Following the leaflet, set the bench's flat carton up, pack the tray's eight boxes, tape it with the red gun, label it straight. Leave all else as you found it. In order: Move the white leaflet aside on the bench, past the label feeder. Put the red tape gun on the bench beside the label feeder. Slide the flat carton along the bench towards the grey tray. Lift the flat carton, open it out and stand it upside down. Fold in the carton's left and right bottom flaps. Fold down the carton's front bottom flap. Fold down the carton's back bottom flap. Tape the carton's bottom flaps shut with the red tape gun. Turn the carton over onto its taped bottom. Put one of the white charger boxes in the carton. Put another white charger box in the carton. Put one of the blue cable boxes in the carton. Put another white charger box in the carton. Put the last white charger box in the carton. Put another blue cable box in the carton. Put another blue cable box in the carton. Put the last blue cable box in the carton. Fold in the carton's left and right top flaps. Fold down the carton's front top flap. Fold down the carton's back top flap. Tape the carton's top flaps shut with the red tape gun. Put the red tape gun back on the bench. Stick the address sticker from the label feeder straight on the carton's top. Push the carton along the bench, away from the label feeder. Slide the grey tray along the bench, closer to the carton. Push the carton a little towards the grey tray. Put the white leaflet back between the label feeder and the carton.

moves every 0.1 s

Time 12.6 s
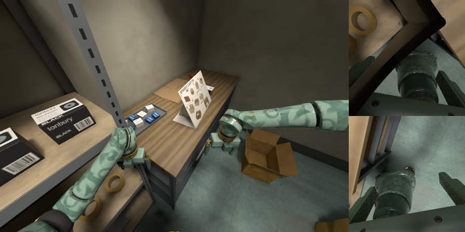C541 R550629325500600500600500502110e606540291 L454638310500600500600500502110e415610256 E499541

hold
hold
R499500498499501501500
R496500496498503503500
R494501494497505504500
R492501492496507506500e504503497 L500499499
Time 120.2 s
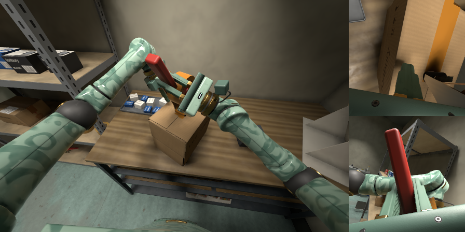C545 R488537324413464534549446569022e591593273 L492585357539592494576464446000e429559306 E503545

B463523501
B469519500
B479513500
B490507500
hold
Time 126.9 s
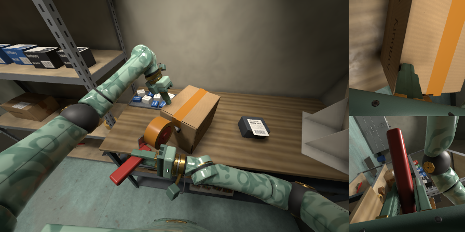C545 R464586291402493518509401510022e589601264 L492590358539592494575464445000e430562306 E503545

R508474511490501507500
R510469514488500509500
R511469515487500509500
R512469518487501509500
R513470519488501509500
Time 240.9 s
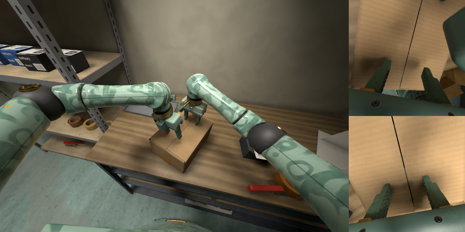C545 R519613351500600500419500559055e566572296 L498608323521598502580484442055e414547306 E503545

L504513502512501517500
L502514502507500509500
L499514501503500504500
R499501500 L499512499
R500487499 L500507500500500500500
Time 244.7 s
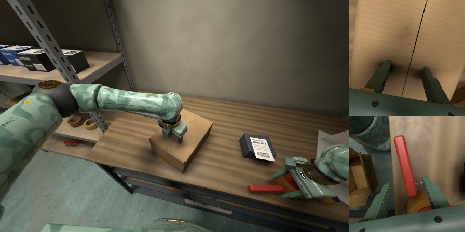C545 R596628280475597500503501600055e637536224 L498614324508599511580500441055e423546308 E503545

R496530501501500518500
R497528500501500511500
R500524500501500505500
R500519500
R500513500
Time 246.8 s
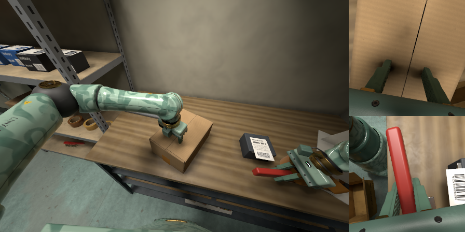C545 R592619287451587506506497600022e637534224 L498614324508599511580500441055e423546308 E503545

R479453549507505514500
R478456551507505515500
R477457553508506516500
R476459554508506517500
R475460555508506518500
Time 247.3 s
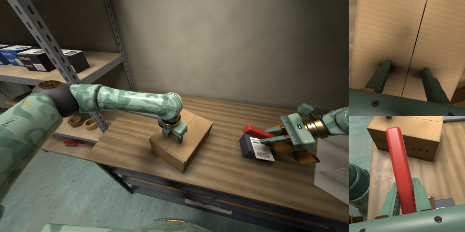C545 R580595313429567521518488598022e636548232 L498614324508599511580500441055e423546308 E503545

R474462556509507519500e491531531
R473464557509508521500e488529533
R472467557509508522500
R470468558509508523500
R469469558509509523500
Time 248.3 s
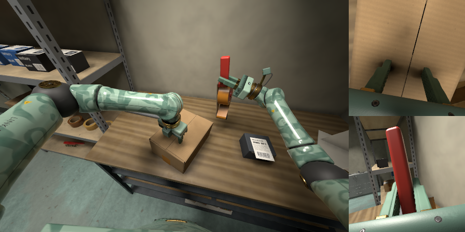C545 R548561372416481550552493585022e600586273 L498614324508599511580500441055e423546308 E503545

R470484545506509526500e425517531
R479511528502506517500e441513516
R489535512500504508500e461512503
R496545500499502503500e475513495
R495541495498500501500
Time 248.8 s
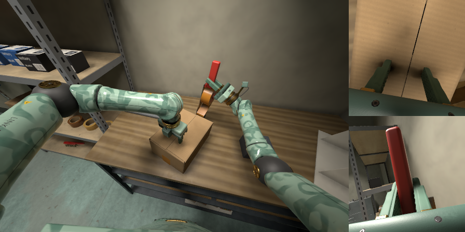C545 R538568384429457556560505580022e573593281 L498614324508599511580500441055e423546308 E503545

R491524490498500501500
R489509487498500501500
R490501487498500501500
R492499491499500501500
R495499496
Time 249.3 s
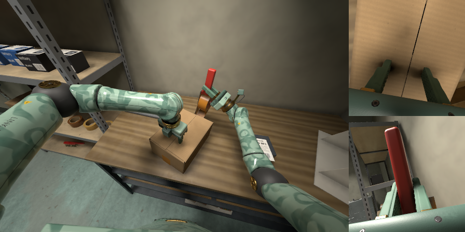C545 R534575378429458557560507580022e570600274 L498614324508599511580500440055e423546308 E503545

hold
hold
hold
R497500497
R495500495497500503500
R495496496
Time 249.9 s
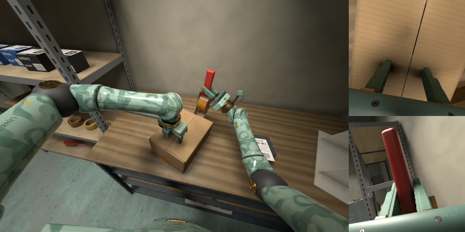C545 R533575376430458557560508579023e570601273 L498614324508599511580500441055e423546308 E503545

R497490498
R497485498499499501500
R497482497
R495480495501500500500
R493480493502500499500
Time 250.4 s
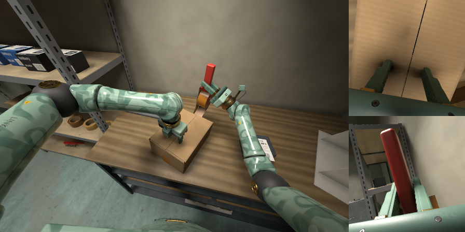C545 R531567374429458556560504580023e571601272 L498614324508599511580500441055e423546308 E503545

R493481492502500499500
R494482492502500499500
R494482493503500498500
R493483492504499497500
R489488487506499495500
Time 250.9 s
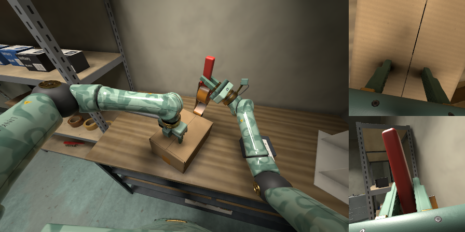C545 R528558371427458553560496580023e572601272 L498614324508599511580500441055e423546308 E503545

R486494483508500494500
R490498487e502504494
hold
R500500500
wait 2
R500502501
R500504501501500499500
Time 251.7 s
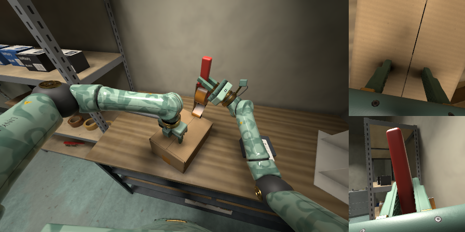C545 R524557366424458550560487579022e573603269 L498614324508599511580500441055e423546308 E503545

hold
hold
R500504500
R498504497502500498500
R495503493504500497500
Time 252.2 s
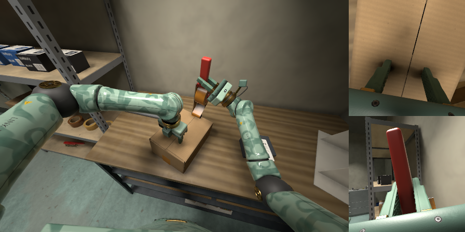C545 R524557365424458549560485579022e573603269 L498614324508599511580500441055e423546308 E503545

R492503490504500497500
R489503486504499497500
R485504481504499497500
R482504477505500496500
R480504475504500497500
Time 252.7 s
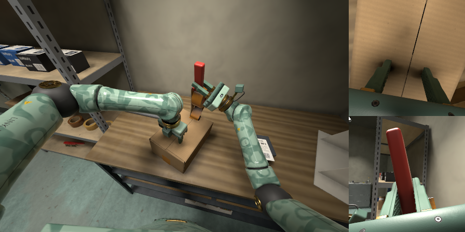C545 R517557355421459546558473577022e572606264 L498614324508599511580500441055e423546308 E503545

R480503476503499498500
R487503485502499499500
R495502494
hold
hold
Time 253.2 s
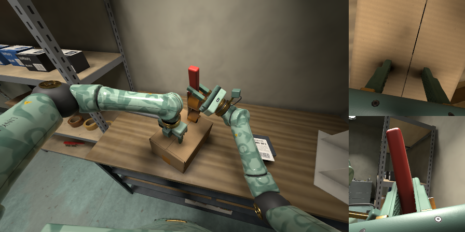C545 R512557349420459544557470576022e571609260 L498614324508599511580500441055e423546308 E503545

R498502498 L498499502500500500460
R496503495500500500500 L494492505500500499460
R493503492 L483487514498500495462
R492503489501500499500 L473486523495500491500
R488504485502500498500 L475491536493500490500
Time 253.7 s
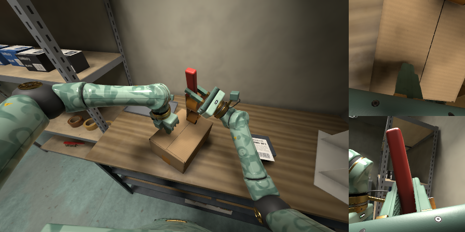C545 R510558345419460543557467575022e570610258 L490610331516598506580490441000e415545306 E503545

R485505481504500497500 L487494545493500490500
R483507476506500496500 L503497547494500489500
R479509471507499495500 L515498545494500489500
R476510468507499494500 L526500541494500489500
R476511469507499494500 L533501536495500490500
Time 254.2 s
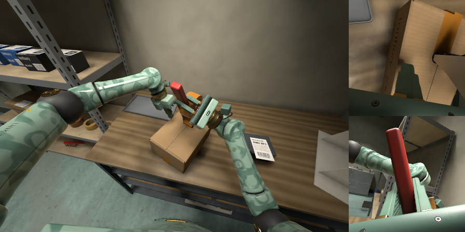C545 R499560331415463538552450569022e568613250 L496609355535593494576467443000e423551307 E503545

R485509480504499497500 L524502522497500494500
R495505492501499500500
L502500501
hold
hold
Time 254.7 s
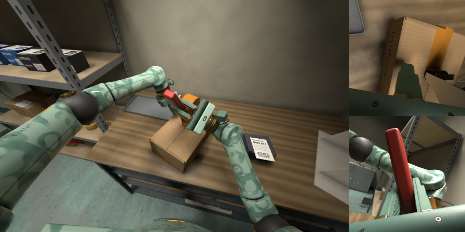C545 R496562328414464536550446567022e567614247 L500609358538592492574464444000e432553308 E503545

B494504500
B485510500
B475517500
B467522500
B462525500
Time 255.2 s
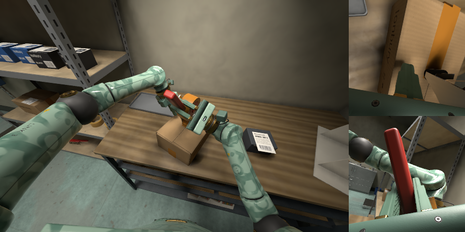C545 R496562328414464536551447568022e568614249 L500609358538592492575464444000e433553310 E503545

B461526500
B464524500
B470520500
B479514501
B489507500
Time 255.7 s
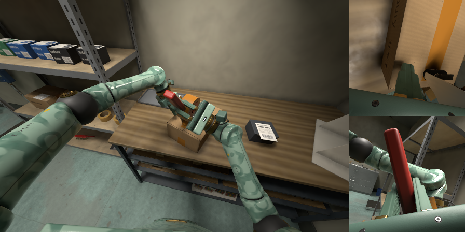C545 R497562328414464536551447568022e567615248 L500609359538592492575464444000e433553309 E503545

L502501502500500500500
hold
hold
hold
hold
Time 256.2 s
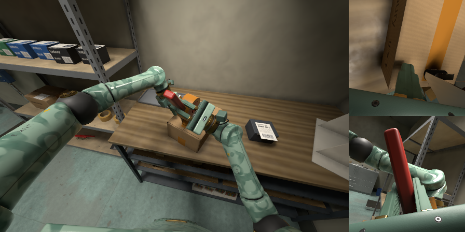C545 R496562328414464536551447568022e567615247 L500609358539592493575464444000e432553308 E503545

hold
R491505488504500497500 L500506501
R481511475508501494500 L499512501500501500500
R477513469510500493500 L499513500
R477514469509499493500 L499510499
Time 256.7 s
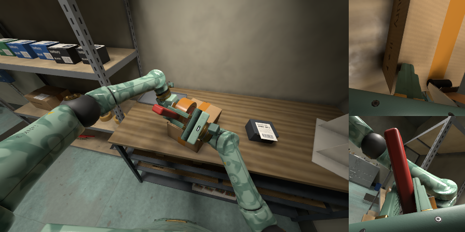C545 R489566318411468532545434559022e565616242 L500614359539592492574464443000e433555308 E503545

R478515470509499493500 L500508500
R479516471508500494500 L500507500
R482515475507500495500 L500507500
R485513480506499495500
R487513482509499493500e496501488
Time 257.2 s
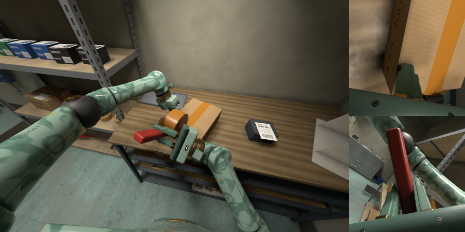C545 R480573306408473528538422550021e562618232 L500614359539592492574464443000e433556308 E503545

R486516481514499490500e497501489
R485522480516499489500e498501487
R485527480516500488500
R487532483515500488500
R490535487514499489500
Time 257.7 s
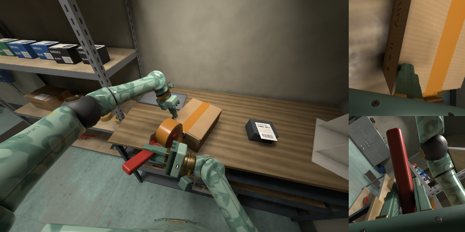C545 R472588295404486523520405525022e561618224 L500614359539592492574464443000e433556308 E503545

R494535491513499489500
R497532495513500490500e502500493
R499520499509500494500e500500496
R501508502
hold
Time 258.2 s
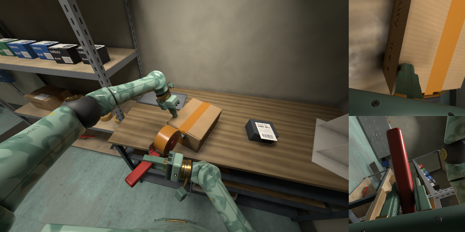C545 R471599293402493521510401511022e562618221 L500614359539592492574464443000e433556308 E503545

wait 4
R500498501
hold
hold
R501499500501500499500
hold
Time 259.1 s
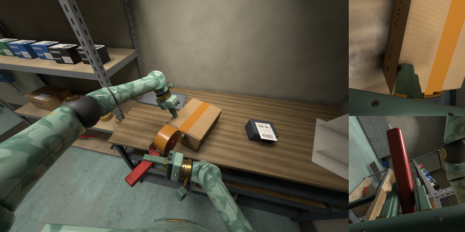C545 R471599294402493521510401512022e562618221 L500614359539592492574464443000e433556308 E503545

hold
R501500502
R502500503
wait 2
R500499501
R500499501502500499500
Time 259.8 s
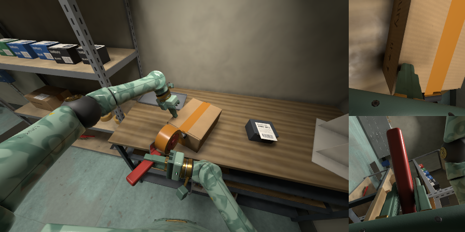C545 R471599294402493521509401512022e562618222 L500614359539592492574464443000e433556308 E503545

hold
R500500501501500499500
hold
hold
R502499501
R503499502
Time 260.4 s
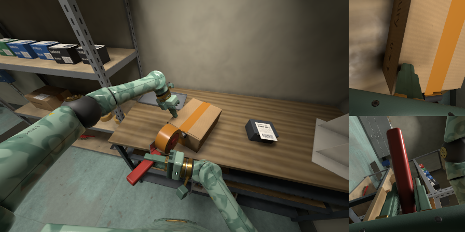C545 R472599295402494521509401511022e563618222 L500614359539592492574464443000e433556308 E503545

R502499503
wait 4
R501500501
R501500502
hold
R502503502
R502508502
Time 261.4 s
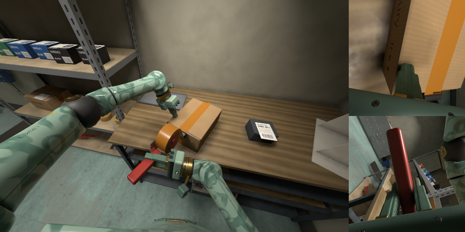C545 R472599295402493520509401511022e563618223 L500614359539592492574464443000e433556308 E503545

R502512502
R501513502
R502515502
R502515502
R502513502
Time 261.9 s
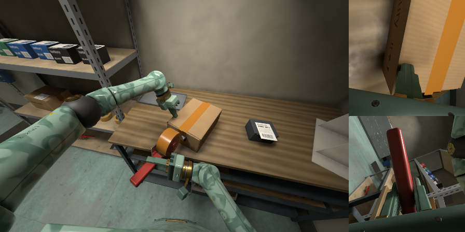C545 R472607295402493520509401512022e563618222 L500614359539592492574464443000e433556308 E503545

R502510502
R502506502
R501504502
hold
hold
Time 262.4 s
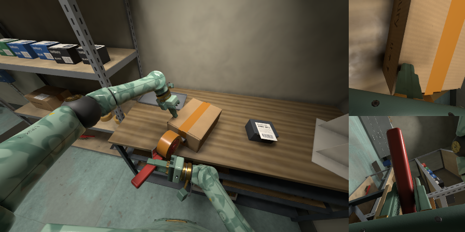C545 R472610295402493521509401512022e563618221 L500614359539592492574464443000e433556308 E503545

hold
R505486507497500503500
R508473512491500507500
R510468515488501509500
R511468516488501510500
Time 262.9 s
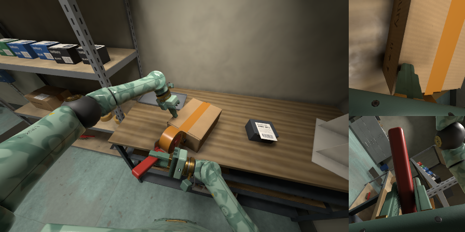C545 R475600299404486522520406527022e564618224 L500614359539592492574464443000e433556308 E503545

R512469517488500510500
R513470518488500509500
R515471520488500509500
R516471521488501510500
R516473522488501510500
